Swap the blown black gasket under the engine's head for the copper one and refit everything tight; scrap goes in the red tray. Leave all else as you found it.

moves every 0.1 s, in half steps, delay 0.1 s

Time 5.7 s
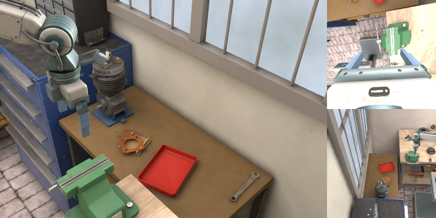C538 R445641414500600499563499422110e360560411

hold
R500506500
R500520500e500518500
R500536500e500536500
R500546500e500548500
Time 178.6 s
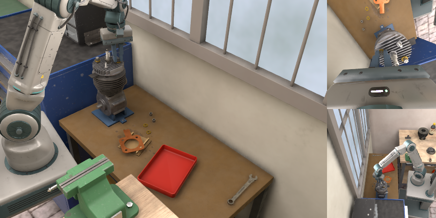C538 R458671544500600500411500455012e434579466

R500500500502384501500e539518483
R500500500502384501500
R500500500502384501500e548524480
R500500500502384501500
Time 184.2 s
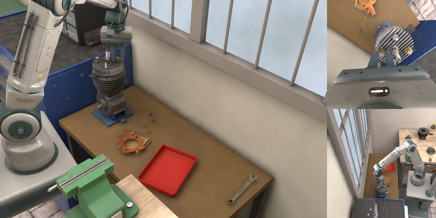C538 R458671545500600501400500502022e430578468

hold
hold
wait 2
R501502498500454500500e520506493
R501500498500408500500
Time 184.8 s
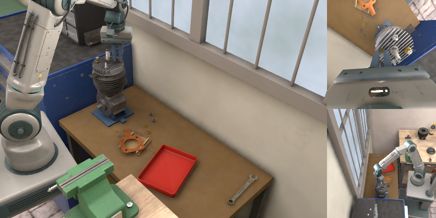C538 R458671545500600501400500502012e430578468

R501500498500384500500
R501500498501384498500e536514486
R501500498501384498500
R501500498502384501500
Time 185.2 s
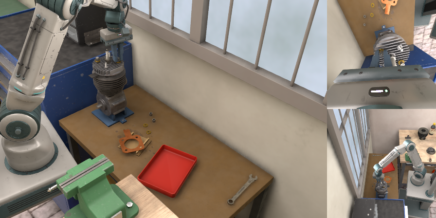C538 R458671544500600500423500437012e436580465

R501500498502384501500e543520483
R501500498502384501500
R500500500503384499500e550530481
R500500500503384499500
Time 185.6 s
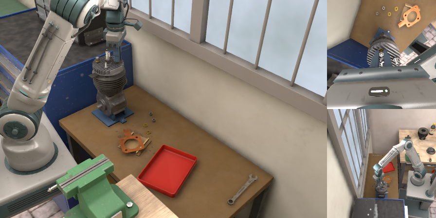C538 R458671544500600500494500400012e444584462

R500500500502386501500e553536484
R500500500502386501500
R500500500502384501500e554542487
R500500500502384501500
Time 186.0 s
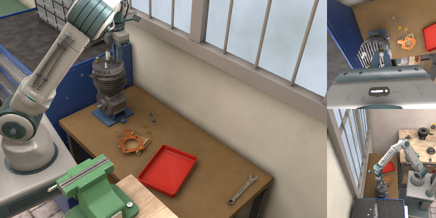C538 R458671544500600500560500420012e454591459

R500500500502384501500e553548491
R500500500502384501500
R500498500502384501500e547552495
R500498500502386501500
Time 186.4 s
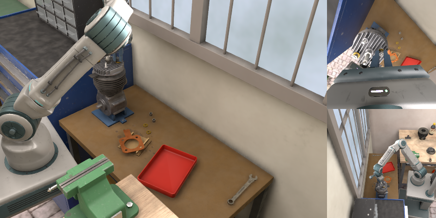C538 R458671544500600499599500489012e465600458

R500498500502386501500e541554499
R500498500504384501500
R500498500504384501500e536554501
R498498499502384501500
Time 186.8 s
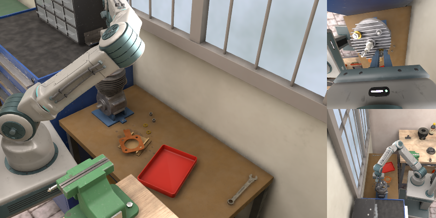C538 R458671544500600499569500572012e473610458

R499498497502384501500e529552507
R499498497502384501500
R499498497502384501500e524548509
R499498497502392501510
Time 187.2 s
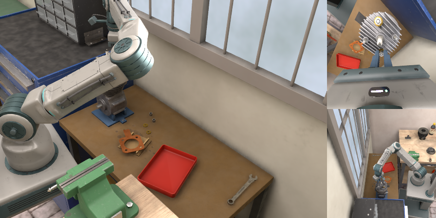C538 R458671545500600500495500600012e479620460

R499498497502430501500e515532506
R499498497502472501500
hold
R500500500500508500500
